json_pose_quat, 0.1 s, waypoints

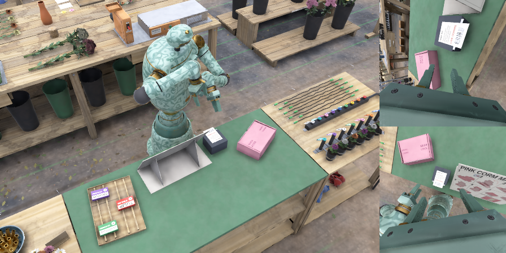R 408 -262 408, 25 9 -96, 2 -100 -8, 80. L 430 -83 184, 58 -34 -73, -64 36 -68, 40. Base. Camera 1049 -1451 1632, -35 58 -73, 86 51 -1
{"right": {"position": [0.408, -0.262, 0.408], "rotation": [0.043, -0.991, -0.005, -0.126], "gripper": 0.080}, "left": {"position": [0.430, -0.083, 0.184], "rotation": [0.179, -0.466, 0.806, -0.317], "gripper": 0.040}, "base": [0.000, 0.000, 0.000]}

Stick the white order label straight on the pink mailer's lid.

{"right": {"rotation": [0.041, -0.991, 0.002, -0.126]}, "left": {"position": [0.411, -0.136, 0.182], "rotation": [0.177, -0.465, 0.808, -0.316]}, "base": [-0.001, 0.000, 0.000]}
